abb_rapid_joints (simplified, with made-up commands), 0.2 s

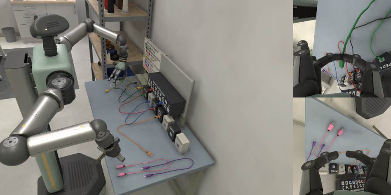R joints 93 125 -94 135 -70 9 -19, 272 -451 153, 28 26 -92, -52 85 8, 16, tips 0 -18 129, 23 101 131, 0 16 130, -23 102 129. L joints 112 44 -115 102 -70 33 -7, 485 189 199, -23 -28 -93, 88 36 -32, 0, tips 0 11 128, 23 -89 140, 0 -7 130, -23 -79 145. Torso joints 742. Base. Camera 99 -1102 1020, 36 73 -59, 92 -39 8
T_ROB_R: MoveAbsJ [92.9,124.7,-94.5,135.1,-70.4,9.1,-18.8], v10, fine, tool0;
T_ROB_R: g_MoveTo 15.9;
T_ROB_R: Set_thumb [0.0,-17.8,128.9];
T_ROB_R: Set_index [23.0,101.0,130.7];
T_ROB_R: Set_middle [0.0,15.9,130.4];
T_ROB_R: Set_ring [-23.0,102.5,128.9];
T_ROB_L: MoveAbsJ [111.8,43.9,-115.1,102.0,-69.9,33.2,-7.1], v10, fine, tool0;
T_ROB_L: g_MoveTo 0.0;
T_ROB_L: Set_thumb [0.0,10.6,128.2];
T_ROB_L: Set_index [23.0,-89.0,140.1];
T_ROB_L: Set_middle [0.0,-6.5,130.0];
T_ROB_L: Set_ring [-23.0,-78.7,144.8];
Set_torso [741.8];
Set_base [0.0,0.0,0.0];

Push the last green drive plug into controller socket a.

T_ROB_R: g_MoveTo 15.8;
T_ROB_R: Set_thumb [0.0,-17.9,129.0];
T_ROB_R: Set_index [23.0,103.3,128.5];
T_ROB_R: Set_middle [0.0,16.1,130.1];
T_ROB_R: Set_ring [-23.0,102.7,128.6];
T_ROB_L: MoveAbsJ [109.9,43.5,-112.3,101.1,-68.4,31.7,2.8], v150, fine, tool0;
T_ROB_L: g_MoveTo 0.5;
T_ROB_L: Set_thumb [0.0,-1.8,119.9];
T_ROB_L: Set_index [23.0,-88.8,140.4];
T_ROB_L: Set_middle [0.0,13.4,115.5];
T_ROB_L: Set_ring [-23.0,-78.3,144.9];
Set_base [-0.1,0.0,0.0];
